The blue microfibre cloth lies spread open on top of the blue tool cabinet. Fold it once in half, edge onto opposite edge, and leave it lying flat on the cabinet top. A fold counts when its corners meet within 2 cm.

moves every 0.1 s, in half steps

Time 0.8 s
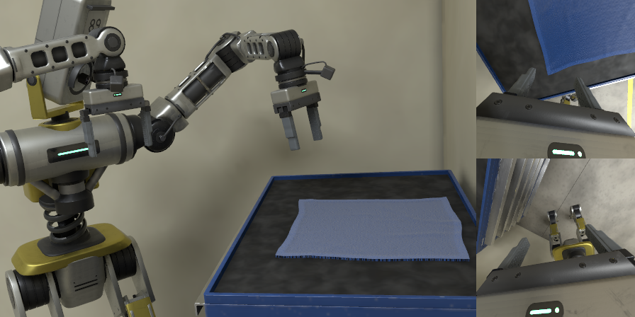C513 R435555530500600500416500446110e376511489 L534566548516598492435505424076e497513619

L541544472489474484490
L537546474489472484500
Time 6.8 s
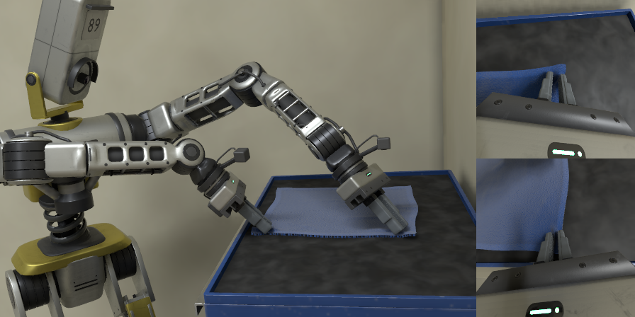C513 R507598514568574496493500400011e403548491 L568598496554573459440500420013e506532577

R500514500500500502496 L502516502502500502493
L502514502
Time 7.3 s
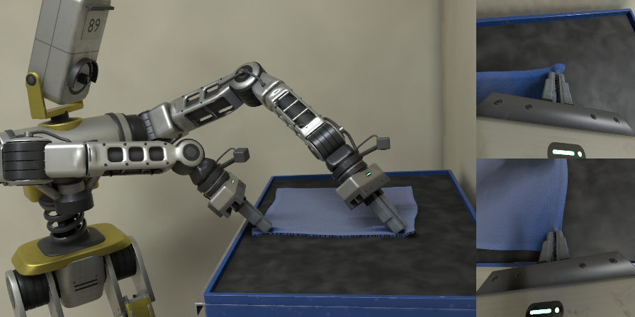C513 R507598514568573496494500400005e402548491 L568598496554573459439500420005e506532577

hold
hold
R500490498 L502490502
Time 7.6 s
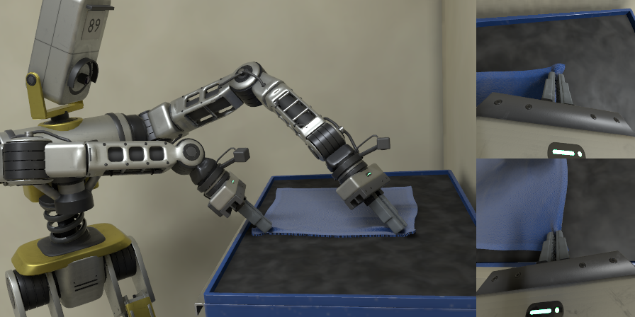C513 R507598514568573496493500400005e402548491 L568598496554574459439500420005e506532577

R500470498 L502470502
R498450496500500500500 L502450498496500502500
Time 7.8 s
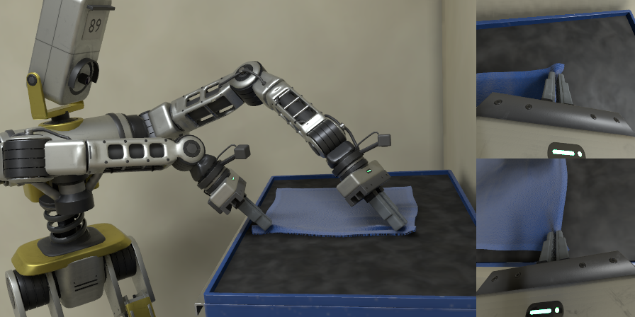C513 R507596514567574496493500400005e402546491 L568596496553574460440500420005e506531578

R496438494500500496500 L498436494490498502500
R495426488500500494500 L496426490486498503500
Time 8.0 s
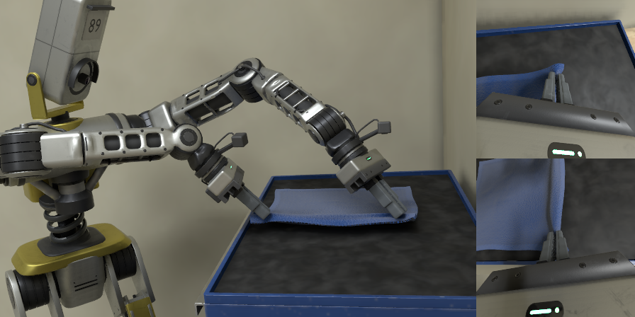C513 R506591513568574496493500400005e401543491 L568591496553574458440498420005e506529580

R493420484500500494500 L495420486484500503500
R493416482498500492500 L495418484484500503500
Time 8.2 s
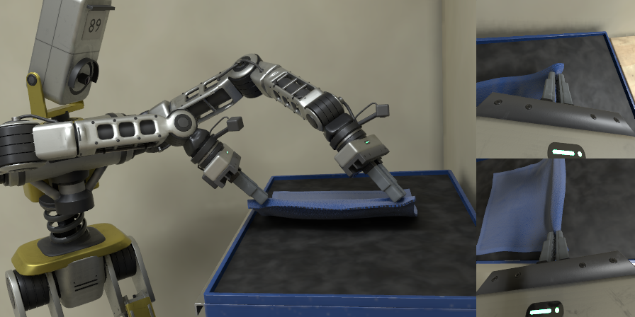C513 R506580511570571496493500400005e399540490 L568580494552571453440491420005e505527582

R493418480500500492500 L493418480484500503500
R491420476500500494500 L493418476482500503500
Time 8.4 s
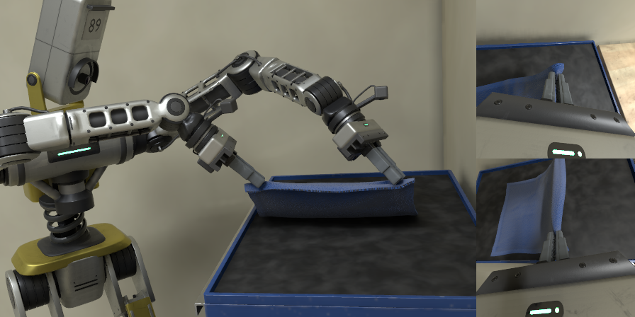C513 R505571509572569495493500400005e397536489 L567571492551569449440486421005e505525583

R491422474500500494500 L493422476484498503500
R491434478500500494500 L491434478486498503500
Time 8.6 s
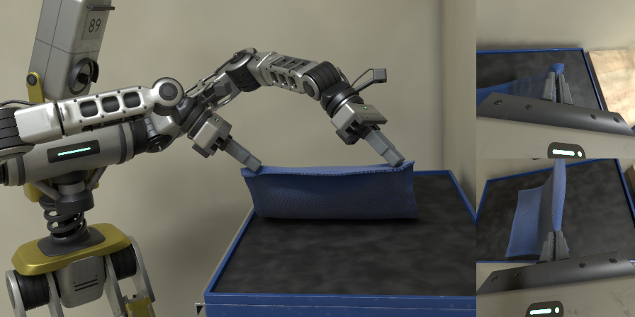C513 R504562507574568495493500400004e395533488 L566562489551566445441480422005e504523583

R493450480500500494500 L493450482490498500500
R497474488 L498474490494500500500
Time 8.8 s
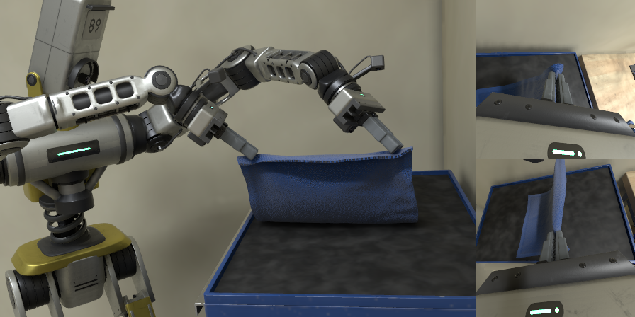C513 R503557504575566495493500400004e393531488 L565556487551564443442477422005e503522583

R500492496 L500492496
R500500500
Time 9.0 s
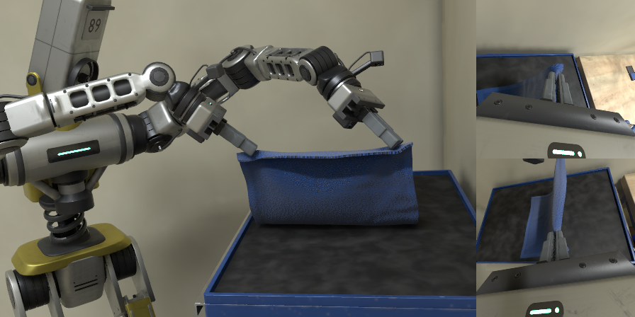C513 R503556504575566495494500400004e393531488 L565555487551564442441476423005e503522582

hold
hold
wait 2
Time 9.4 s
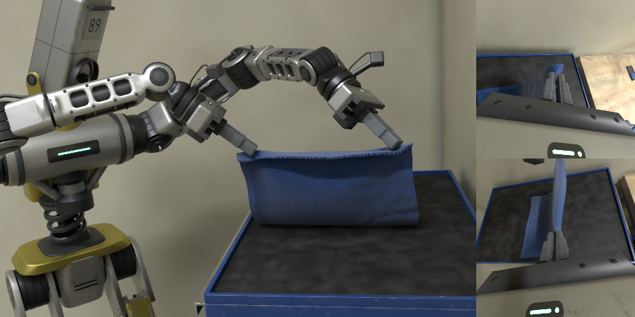C513 R503556504575566495493500400004e393531488 L565555487551564442441476423005e503522582

hold
R503516518504500500500 L505518516504500500500
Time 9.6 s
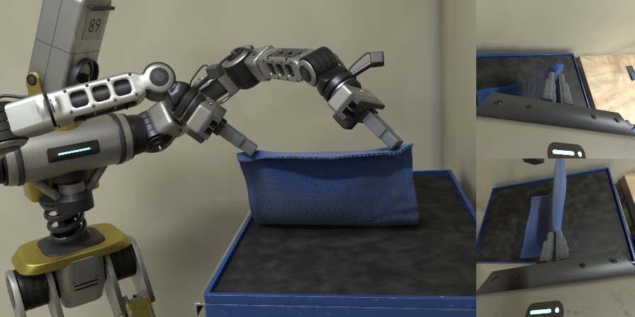C513 R503556504575566495493500400004e393531488 L565555487551564442441476423005e503522583

R508536536506500500500 L510538534508500500500
R514552549508500500500 L512552548510500498500
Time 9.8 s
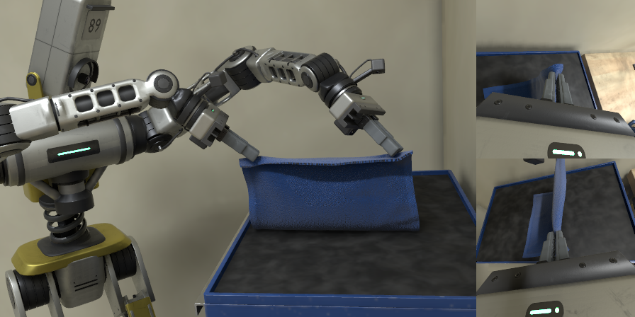C513 R504561509575566497493503400004e394532488 L566561492551566444441479422005e504522585

R514558555510500500500 L512560554510500498500
R513562559512500499500 L514564555512502497500
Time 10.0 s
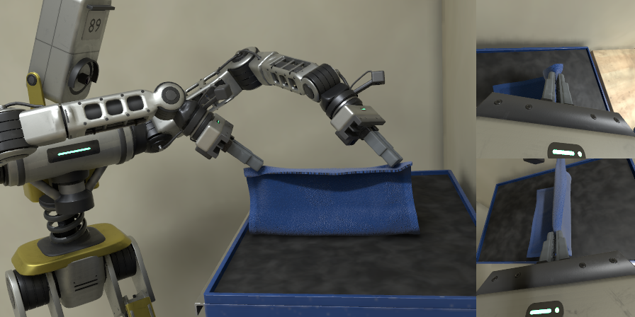C513 R506567515576565500493507400004e396535489 L568568498552567447441483421005e505523589

R513564559512500499500e523520515 L515566557514502497500
R515566557512500499500 L515566557512500497500e507508530
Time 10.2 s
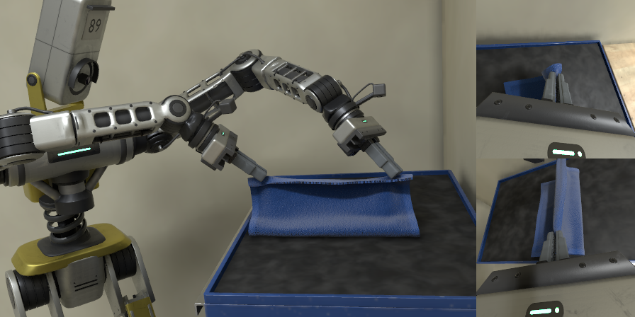C513 R507575521576565503493512401004e399537491 L569575504552569450440488421004e507525593

R513564557512500499500 L514566555512500497500
R512566556512500499500 L512566556514500497500
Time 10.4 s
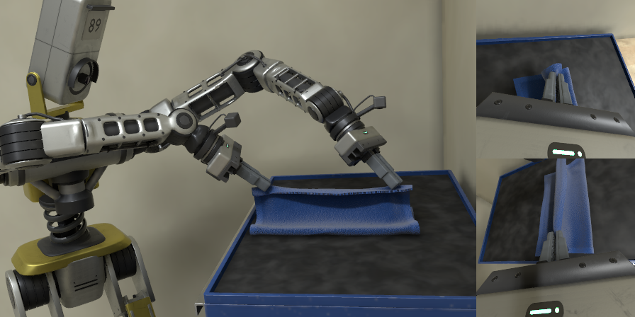C513 R509582528576565506493516402004e402540493 L571582510553571453440492420004e507526596

R512564554512500499500 L512566554514500499500
R512556548510500500500 L512556548510500500500
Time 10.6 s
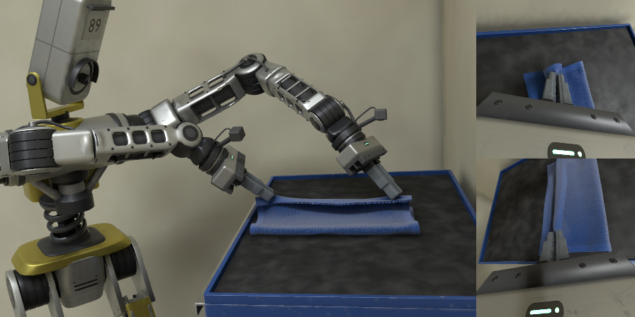C513 R510589534576565508493521402004e404544495 L572589516553573457440496420004e508527599

R510544538508500498500 L510546538508500498500
R505532526 L507532526508500498500
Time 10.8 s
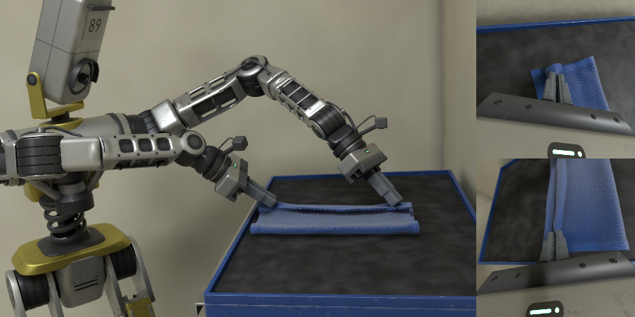C513 R511592537576564510493523403004e406547496 L573593519553573458440498420004e509529601

R503520516504500500520 L503522516506500500520
R502510510 L503510512
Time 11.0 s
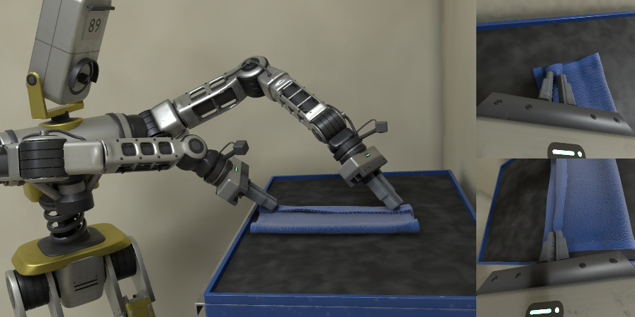C513 R511595539576564511493524403019e407549497 L573596521553574460440500420024e509529601

R500504506 L502504508
R500500502
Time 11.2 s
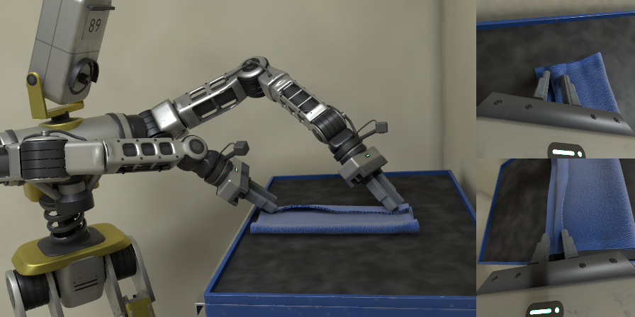C513 R511595539576564511493524403024e407549498 L574596522553574460440500420024e509530602

hold
hold
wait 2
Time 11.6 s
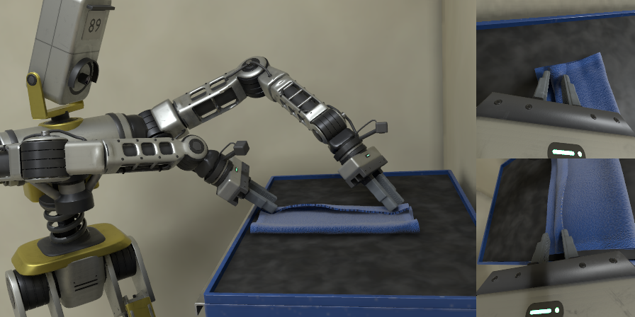C513 R511595539576564511493524403024e408549498 L574596522553574460440500420024e509530602

R501494512 L503494512
R499486522500500500506 L501486526500500500506
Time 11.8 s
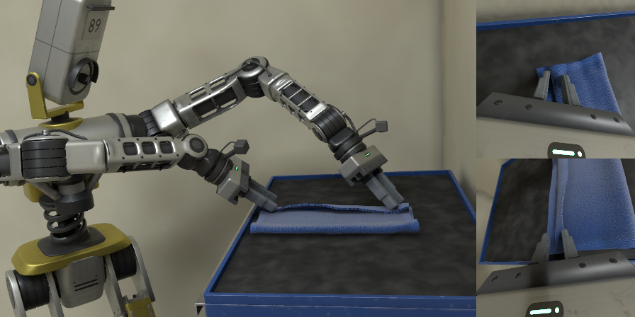C513 R511595540576564511493524403024e408549498 L574595523553574460440500420024e509530603

R491472526 L496470536
R481456519500500500507 L488454537500500500508
